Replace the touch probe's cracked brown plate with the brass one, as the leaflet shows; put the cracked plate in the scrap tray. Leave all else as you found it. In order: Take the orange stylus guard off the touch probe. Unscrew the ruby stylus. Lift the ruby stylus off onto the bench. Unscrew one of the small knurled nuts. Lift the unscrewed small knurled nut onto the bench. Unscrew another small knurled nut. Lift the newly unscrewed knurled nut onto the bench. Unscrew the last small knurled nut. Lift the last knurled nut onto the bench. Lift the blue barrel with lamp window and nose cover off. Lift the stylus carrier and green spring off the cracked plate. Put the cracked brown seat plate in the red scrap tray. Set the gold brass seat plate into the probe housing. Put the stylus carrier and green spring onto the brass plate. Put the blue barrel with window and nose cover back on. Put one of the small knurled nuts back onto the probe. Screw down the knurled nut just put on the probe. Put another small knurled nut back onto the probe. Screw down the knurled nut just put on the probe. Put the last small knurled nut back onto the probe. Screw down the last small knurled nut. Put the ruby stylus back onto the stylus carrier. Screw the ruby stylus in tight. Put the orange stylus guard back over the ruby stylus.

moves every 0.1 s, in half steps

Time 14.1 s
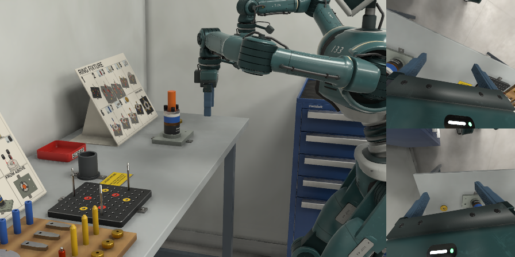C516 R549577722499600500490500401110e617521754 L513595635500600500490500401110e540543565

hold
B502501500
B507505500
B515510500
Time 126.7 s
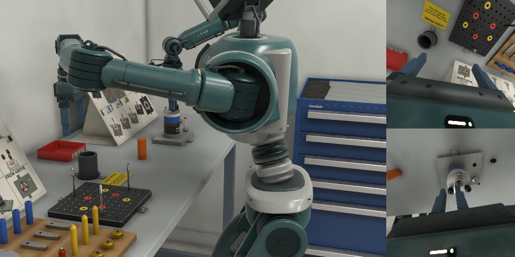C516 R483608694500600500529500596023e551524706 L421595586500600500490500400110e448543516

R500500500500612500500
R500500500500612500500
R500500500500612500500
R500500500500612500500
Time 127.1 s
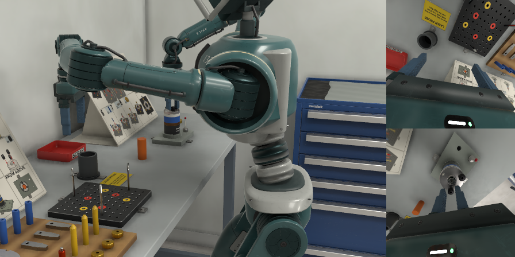C516 R483608694499600500590501544023e550520704 L421595586500600500490500400110e448543516

R500500500500614500500
R500500500500612500500
R501500499500612500500
R501500499500612500500
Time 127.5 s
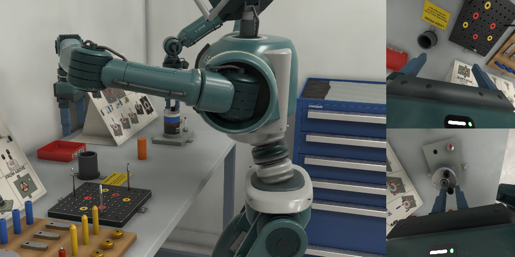C516 R483608694499600499593500463023e547514701 L421595586500600500490500400110e448543516

R500500500500604500500
R500500500500566500500
R500498500500526500500
hold
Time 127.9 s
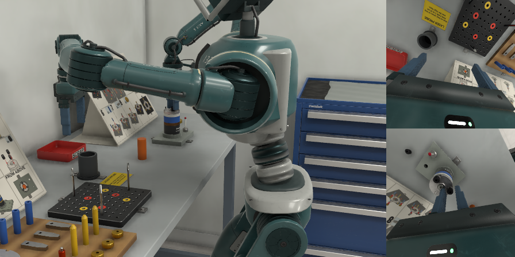C516 R483608694499600500564500423023e544509697 L421595586500600500490500400110e448543516

R500500500
R500502500500498500477
hold
hold
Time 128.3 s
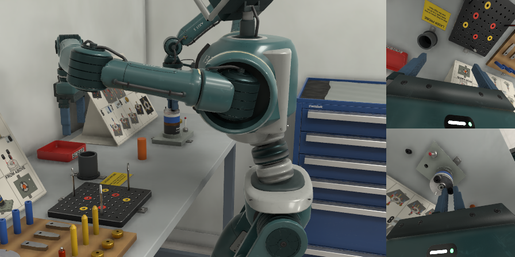C516 R483608694499600500564500423013e544509698 L421595586500600500490500400110e448543516

hold
R501500499500492500500e506508506
R501500499500454500500
R500500500500414500500
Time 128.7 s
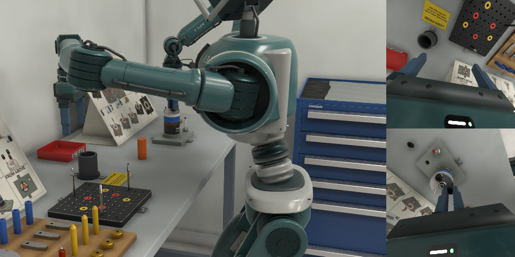C516 R483608694499600500579501439012e545511699 L421595586500600500490500400110e448543516

R500500500500392500500
R500500500500388500500
R500500500500388500500
R500500500500388500500
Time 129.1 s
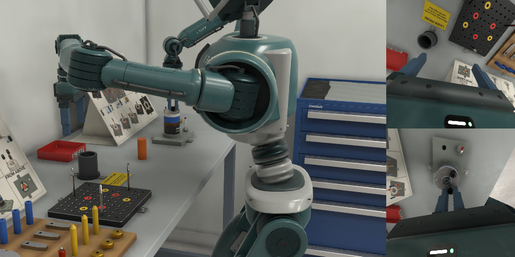C516 R483608694499600500599501516012e549517703 L421595586500600500490500400110e448543516

R500500500500388500500
R500500500500388500500
R500500500500388500500
R500500500500386500500
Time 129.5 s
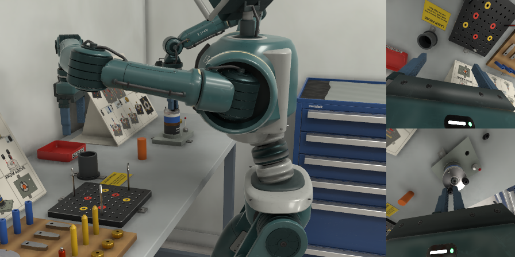C516 R483608694499600500555501583012e551523705 L421595586500600500490500400110e448543516

R500500500500386500500
R500500500500386500500
R500500500500388500500
R499500499500388500500
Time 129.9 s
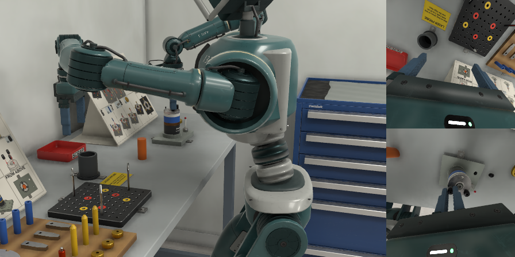C516 R484608694499600500476500597012e553527707 L421595586500600500490500400110e448543516

R499500499500388500500
R499500499500386500500
R499500499500386500500
R499500499500388500500
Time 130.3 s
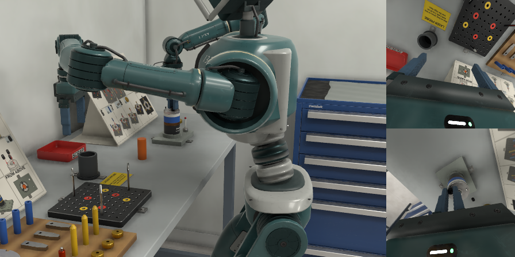C516 R484608694499600500412499548012e554530708 L421595586500600500490500400110e448543516

R499500499500388500500
R499498499500388500500
R499498499500388500500
R499498499500386500500
